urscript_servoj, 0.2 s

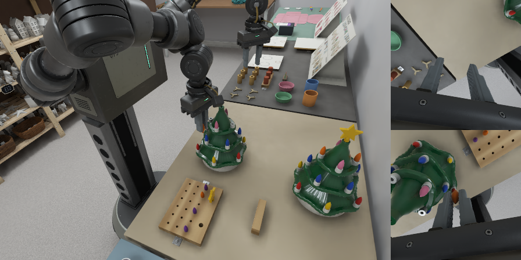R joints 121 8 -109 114 -64 22 30, 432 -53 1029, 0 0 -100, -23 -97 0, 11. L joints 137 39 -125 117 -72 30 -60, 458 302 1098, 0 0 -100, -66 -75 0, 40. Torso joints 719. Base. Camera 723 -514 1460, -44 64 -63, 86 51 -8
servoj([2.1143, 0.1332, -1.9024, 1.9938, -1.1130, 0.3905, 0.5180]) # right
rq_move(229) # right
servoj([2.3993, 0.6837, -2.1788, 2.0497, -1.2574, 0.5308, -1.0420]) # left
rq_move(163) # left
set_torso([0.719])
set_base([0.000, 0.000, 0.0000])

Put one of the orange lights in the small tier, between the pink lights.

servoj([2.1476, 0.0203, -1.8553, 1.9057, -1.1156, 0.4574, 0.4136]) # right
rq_move(235) # right
servoj([2.3993, 0.6851, -2.1790, 2.0501, -1.2571, 0.5302, -1.0425]) # left
set_base([0.000, 0.000, 0.0003])
